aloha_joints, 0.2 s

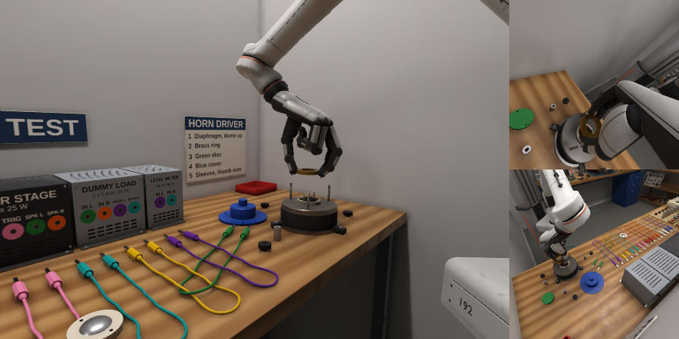R joints 51 32 82 -61 122 108, 315 -453 942, 0 1 -100, -95 30 0, 51, tips 21 30 177, 34 102 178, 9 103 178, -14 58 82, -30 58 74. Torso joints 465. Base. Camera 422 260 1038, 4 -99 -14, -100 -4 0
[0.885, 0.562, 1.425, -1.063, 2.121, 1.883, 0.38, 0.021, 0.030, 0.177, 0.034, 0.102, 0.178, 0.009, 0.103, 0.178, -0.014, 0.058, 0.082, -0.030, 0.058, 0.074, 0.465, 0.000, 0.000, 0.000]

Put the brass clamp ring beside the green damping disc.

[0.938, 0.680, 1.238, -1.145, 2.201, 1.763, 0.27, 0.022, 0.039, 0.175, 0.033, 0.098, 0.177, 0.009, 0.098, 0.177, -0.015, 0.059, 0.080, -0.030, 0.059, 0.072, 0.465, 0.000, 0.000, 0.000]
